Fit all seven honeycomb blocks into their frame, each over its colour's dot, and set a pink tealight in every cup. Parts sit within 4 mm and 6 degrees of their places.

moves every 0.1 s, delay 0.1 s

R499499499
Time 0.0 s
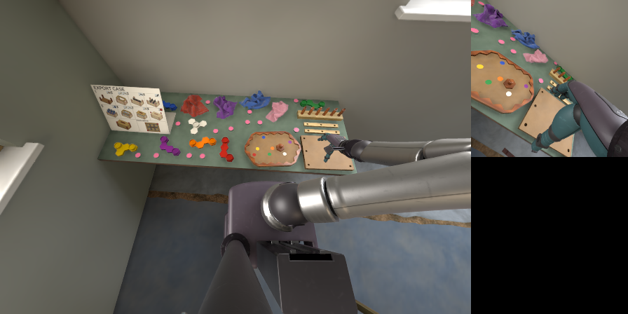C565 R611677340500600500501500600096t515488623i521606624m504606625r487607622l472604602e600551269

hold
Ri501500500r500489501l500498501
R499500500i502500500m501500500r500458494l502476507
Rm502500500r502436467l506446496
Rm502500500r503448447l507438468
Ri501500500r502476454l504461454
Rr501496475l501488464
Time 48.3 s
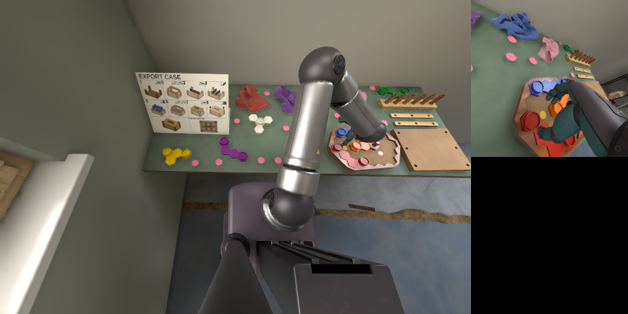C565 R635671351504600499562499579055t514512624i524581625m506582626r490541566l479539560e550566339

R430500496500478501500e467483492
R430500496500478501500
R431500496500478501500
R431500496500478501500
R431500496500479501500
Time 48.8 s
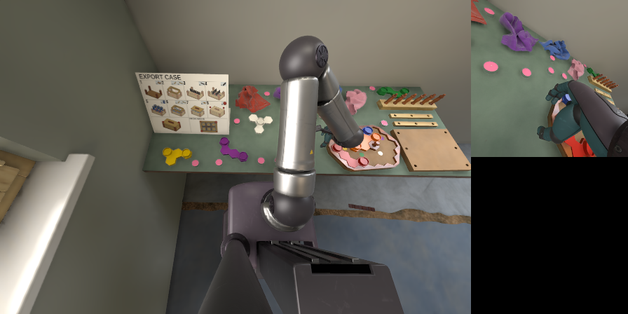C565 R605672350503600500533499594055t514512624i524581625m506582626r490541566l479539560e536559334

R431500496500479501500
R431500496500479501500
R432500496500478501500
R432500496500478501500e465489480
R432500496500478501500
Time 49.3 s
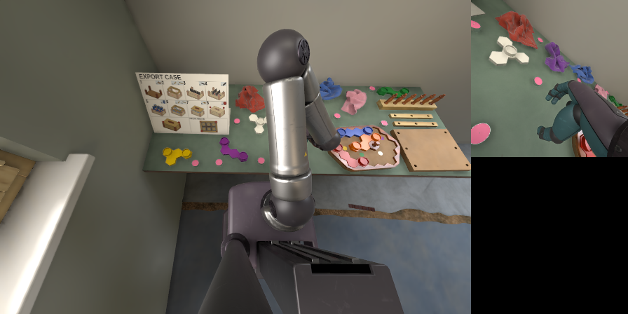C565 R576672349503600501502499600055t514512624i524581625m506582626r490541566l479539560e522553327

R431500496500479501500
R432499496500479501500
R432499496500479500500
R432500496500478500500
R431500496500478501500
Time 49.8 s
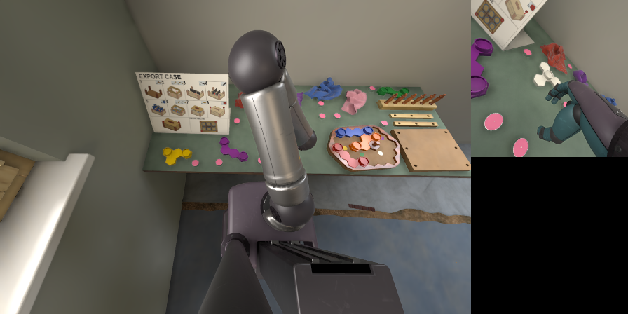C565 R546671348502600502471499596055t514512624i524581625m506582626r490541566l479539560e508548314

R432500496500478501500
R432499496500479501500
R433499496500479500500
R432499496499479501500
R432499496499478501500
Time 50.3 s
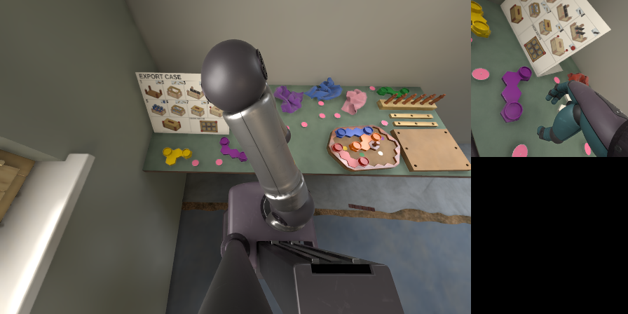C565 R514671347501600501440500580055t514512624i524581625m506582626r490541566l479539560e499544301

R432499497500478501500
R432499496500479501500
R432500496500479500500
R432499496500479500500
R432499496500478501500
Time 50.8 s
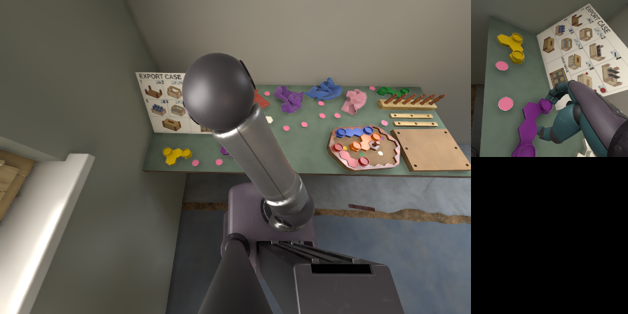C565 R487672346501600501419500559055t514512624i524581625m506582626r490541566l479539560e495543293

R432499496500478501500e485507493
R432500496500479501500e483510495
R432501496500479500500e481512497
R433503496500479500500e480516501
R433506497500479501500e478520504
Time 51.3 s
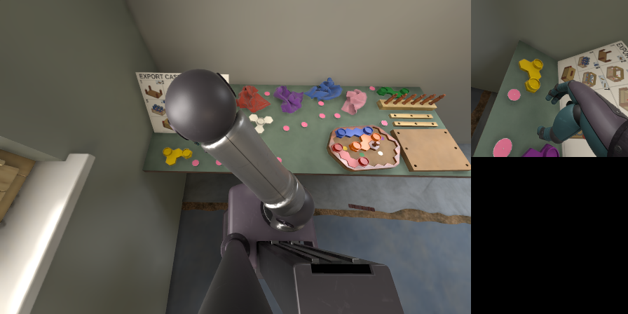C565 R458672345501600501405501531055t514512624i524581625m506582626r490541566l479539560e488547291

R435513497499480501500e474527507
R440521497499482501500
R456528497500486500500
R474532498500491501500
R490524499
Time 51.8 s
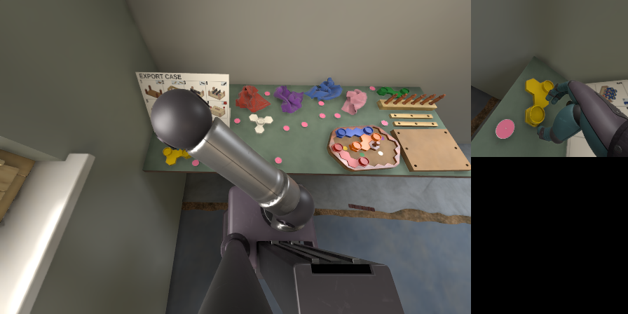C565 R435683344501600500400501506055t514512624i524581625m506582626r490541566l479539560e478559295

R498512499500498501500
R500502499
hold
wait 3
R502499499
R503499499
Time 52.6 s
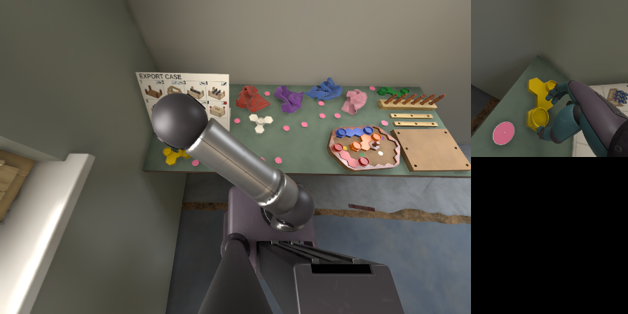C565 R434685344500600500400500505055t514512624i524581625m506582626r490541566l479539560e476562297

hold
hold
hold
R501506501
R501513503
R501520503500501500500e490517507
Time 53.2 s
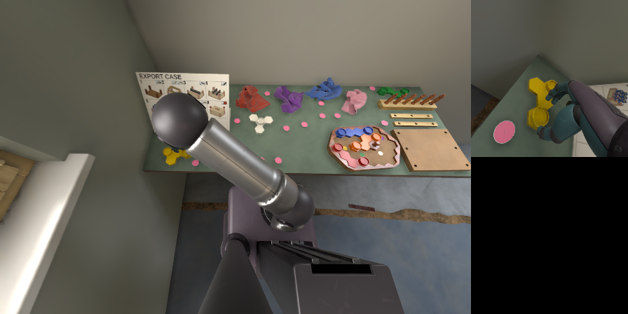C565 R434686345500600500400500505055t514512624i524581625m506582626r490541566l479539560e476563298

R501522502
R501518500
R501511499
R501505499
hold
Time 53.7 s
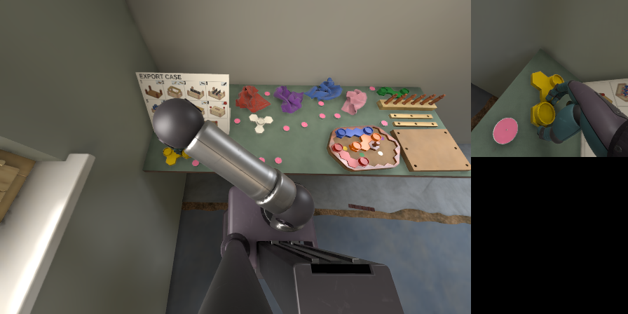C565 R435693345500600500400500505055t514512624i524581625m506582626r490541566l479539560e473568300

hold
Rt501505500i500495500m500495500
hold
Rt500505500i500495500m500495500
Rt500504500i500495500m500495500
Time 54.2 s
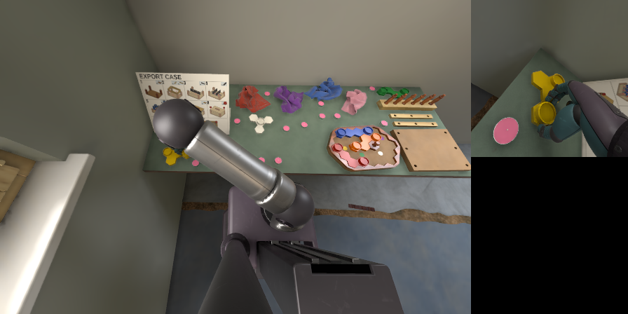C565 R434694345500600500400500506046t515516624i524577625m506577625r490541566l479539560e473569300

Rt500504500i500495500m500495500
Ri500495500m500495500
Rt500499500i500499500m500499500
Rt500507499i499497499m500497499r500500499l500500499
Rt501514498i499494499m500495498r500500497l500500498
Rt501519496i499492498m500493497l501500497
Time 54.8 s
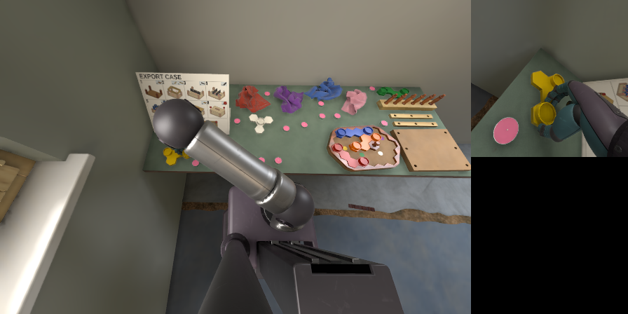C565 R434694345500600500400500506041t515518624i524574625m506573625r490541565l479539559e473568300

Rr500500497
Rt501512498i499493499m500494499r500500497l501501497
Ri499492499r500500497
Rr500500497l500500498
Rr500500497l500500498
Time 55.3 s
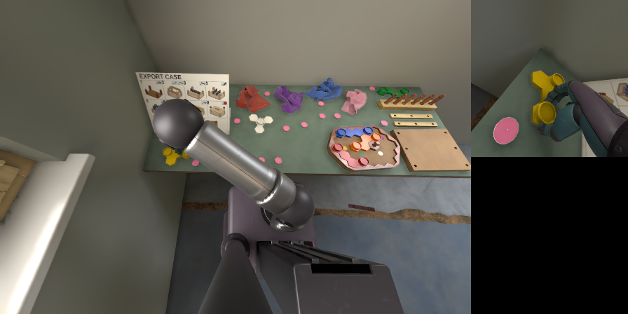C565 R434694345500600500400500506040t515519624i524574625m506573625r490541561l479540555e473569300

hold
R501497499r500501497l500501498
R501488499
R502475500
R505457502500499500500r499501498l500501499
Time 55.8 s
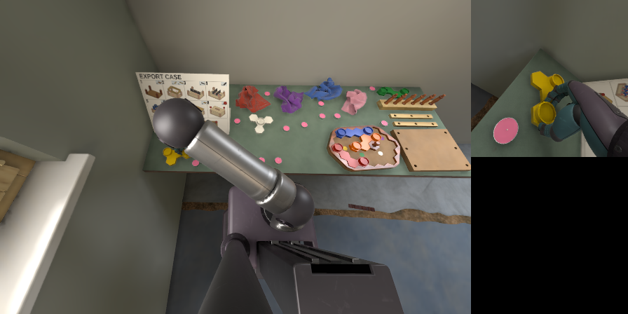C565 R435691345500600500400500506040t515519624i524574625m506573626r490541557l479540552e474566299

R510445505499498500500e520467486
R521442511499496501500t501513498l500501499e524468490
R533449519498495501500t501515498i499491499m500493498r500501499
R545461526498495501500t501517497i499490498
R551473530498495500500t501518496m500492497
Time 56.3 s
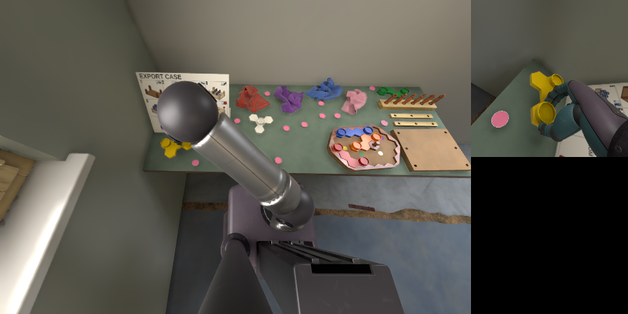C565 R444669351499600499400499500039t515519624i524573626m506572625r490543556l478541551e484553297

R547485526498495500500e515497520
R538492521e509502518
R523497512
R511499505500499500500
hold
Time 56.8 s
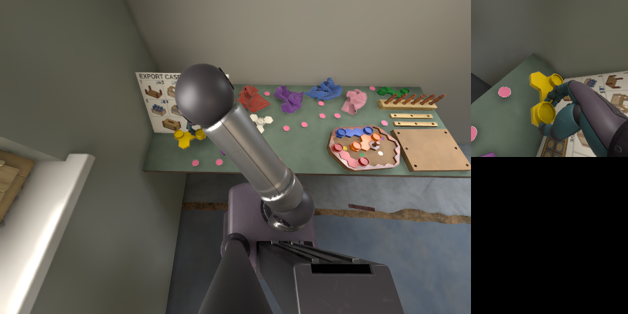C565 R458665359499600497400499496039t515519624i524573626m506572625r490543556l478541551e489553303

R501499499
hold
B500499500
B500497500
B500492500
Rt503518497m500493498 B500485500
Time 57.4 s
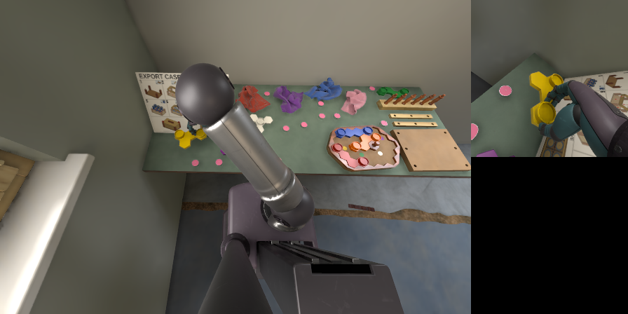C565 R458665359500600497400499495039t515519624i524573626m506572625r490543556l478541551e489553303

B500478500
B500473500
B500467500
B500462500
B500456500
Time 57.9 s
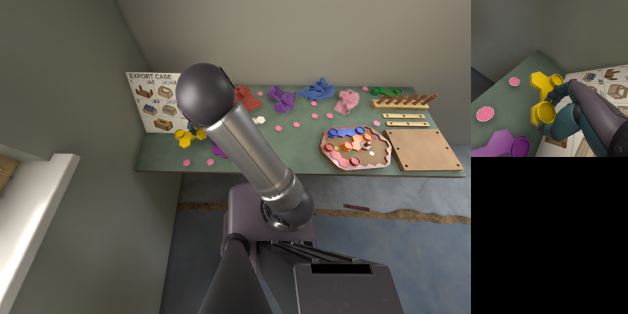C565 R459665359500600497400499495039t516519624i524574626m506572625r490543556l478541551e489553303

B500452500
B500447501
B500443501
Rt501517496 B499438500
B499435500
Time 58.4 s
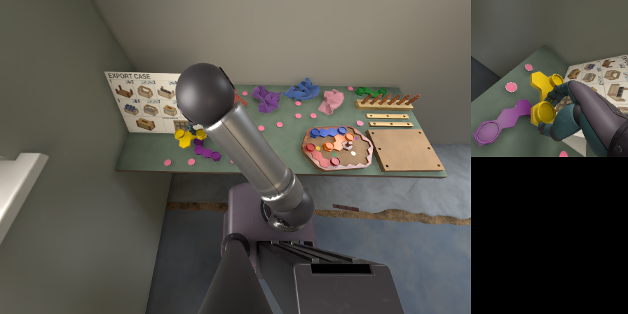C565 R459665359500600497400499495039t516519624i524574626m506572625r490543556l478541551e489553303

B500432500
B500429501
B500427500
B500425501
B502423502
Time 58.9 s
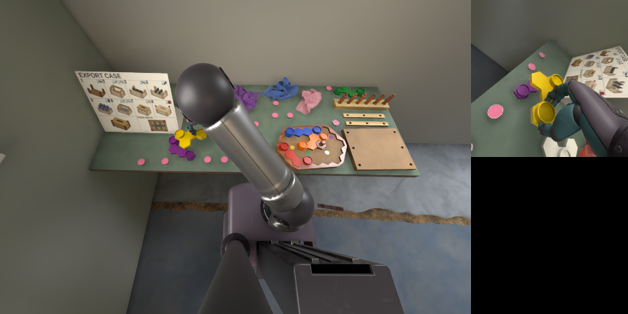C565 R459665360500600497400500495039t516519624i524574626m506572625r490543556l478541551e490553305

R503501503499500501500 B503422502
B504423502
B505424503
B506425506
B506427506
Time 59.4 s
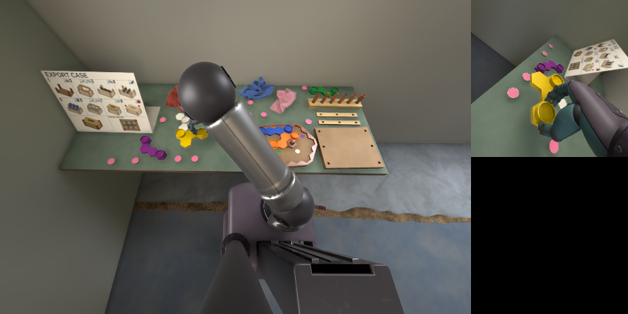C565 R461665362499600497400499495039t516519624i524574626m506572625r490543556l478541551e492553308

B505429506
Rt500517497 B503430504
B500432501
B498433495
B499437494
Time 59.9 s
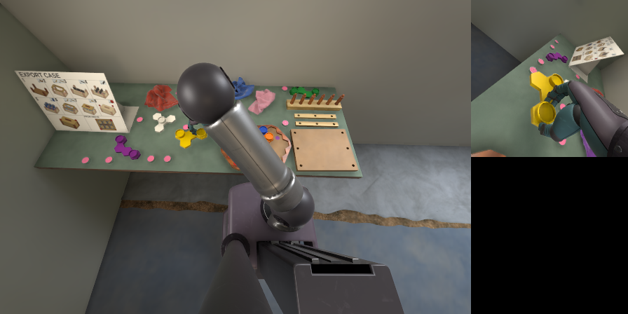C565 R457665361499600497400498495039t514519624i524573625m506572625r490543556l478541551e486554306

B500441495
B501446496
B502450497
B504454496
B507459497
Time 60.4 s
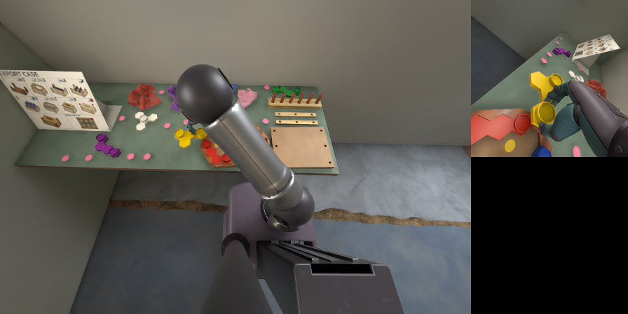C565 R458666363499600497400499495039t514519624i524573625m506572625r490543556l478541551e488555309

B508465497
B508471497
B507477496
B506484497
B505491498
